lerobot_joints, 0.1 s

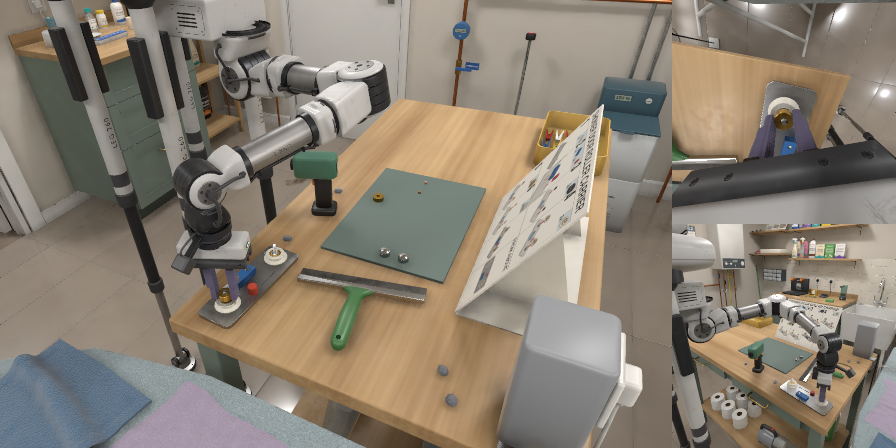R joints 9 97 97 106 85 81 132, 478 -430 48, 0 0 -100, -91 -42 0, 24. Torso joints 662. Base. Camera 965 -861 628, -41 70 -58, 88 48 -3
{"j1.pos": 8.7, "j2.pos": 97.3, "j3.pos": 97.2, "j4.pos": 105.7, "j5.pos": 84.9, "j6.pos": 81.0, "j7.pos": 131.5, "grip.pos": 22, "t1.pos": 662.4, "forward.pos": 0.0, "left.pos": 0.0, "turn_left.pos": 0.0}

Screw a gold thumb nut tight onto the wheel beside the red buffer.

{"j1.pos": 8.6, "j2.pos": 96.5, "j3.pos": 96.7, "j4.pos": 105.7, "j5.pos": 85.4, "j6.pos": 81.7, "j7.pos": 157.0, "grip.pos": 36, "t1.pos": 662.5, "forward.pos": 0.1, "left.pos": -0.1, "turn_left.pos": 0.0}
